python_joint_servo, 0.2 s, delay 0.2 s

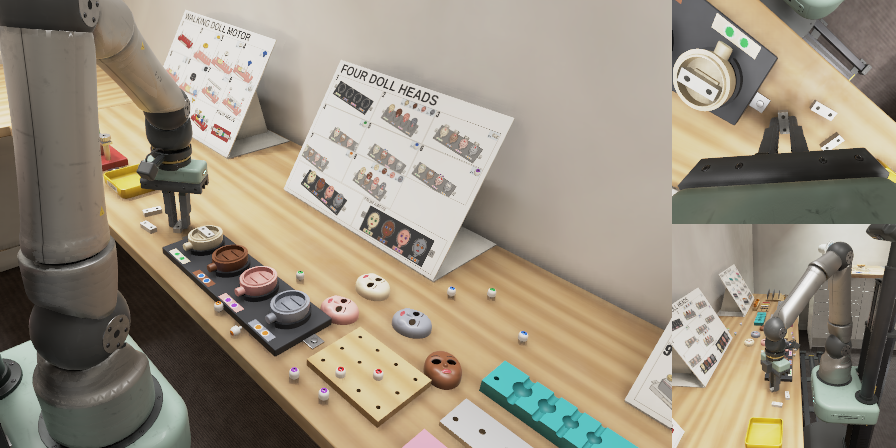R joints -28 3 15 128 -1 48 2, 304 238 19, 0 0 -100, -65 76 0, 14. Torso joints 325. Base. Camera -98 -594 558, 60 61 -52, 73 -68 5
arm.servo_j([-0.488, 0.061, 0.253, 2.236, -0.019, 0.844, 0.041])
arm.gripper.move(0.014)
torso.move(0.325)
base.move(0.000, 0.000, 0.000)

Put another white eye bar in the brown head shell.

arm.servo_j([-0.457, -0.047, 0.231, 2.189, 0.014, 0.996, -0.155])
arm.gripper.move(0.012)
